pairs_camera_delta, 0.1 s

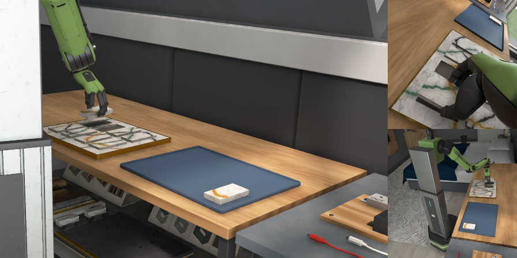R -341 -68 1892, -5 90 43, 72 33 -61, 49, tips 15 14 124, 24 78 126, 6 78 125, -10 42 56. Base. Camera 518, 5 -96 -26

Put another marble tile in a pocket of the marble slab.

position x=+1 y=+7 z=+6 rotation rx=-3.8 ry=+0.0 rz=+1.0 grip=-15 thumb thumb_x=+4 thumb_y=+44 thumb_z=-15 index index_x=-2 index_y=-25 index_z=-6 middle middle_x=-1 middle_y=-23 middle_z=-8 ring ring_x=+0 ring_y=-1 ring_z=+1
